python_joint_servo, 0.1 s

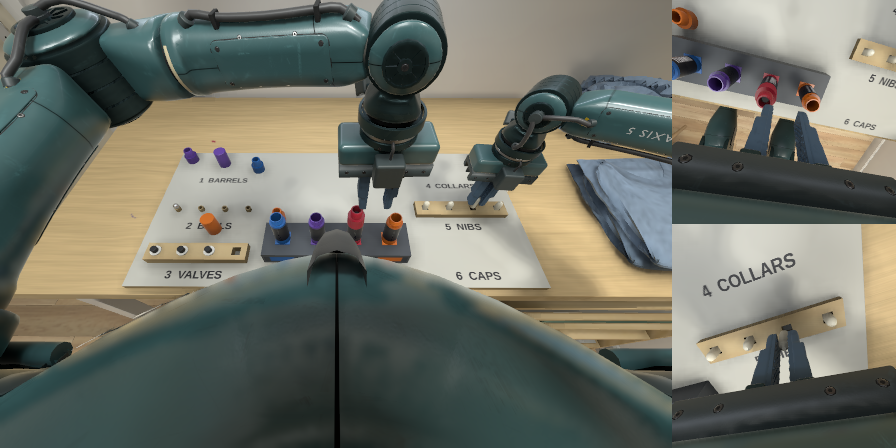R joints 88 61 -101 107 -95 78 -129, 433 -293 58, 0 0 -100, -9 -100 0, 11. L joints 91 6 -84 104 92 -95 98, 341 -59 170, 1 -1 -100, 1 -100 1, 26. Torso joints 364. Base. Head 0 57. Camera 99 0 478, 54 0 -84, 0 -100 0
right.servo_j([1.530, 1.070, -1.755, 1.869, -1.657, 1.366, -2.243])
right.gripper.move(0.011)
left.servo_j([1.587, 0.105, -1.461, 1.808, 1.605, -1.665, 1.713])
left.gripper.move(0.026)
torso.move(0.364)
base.move(0.000, 0.000, 0.000)
head.move(0.002, 0.999)

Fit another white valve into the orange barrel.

right.servo_j([1.569, 1.030, -1.730, 1.941, -1.630, 1.421, -2.148])
right.gripper.move(0.000)
left.servo_j([1.567, 0.278, -1.452, 1.967, 1.610, -1.673, 1.700])
torso.move(0.366)
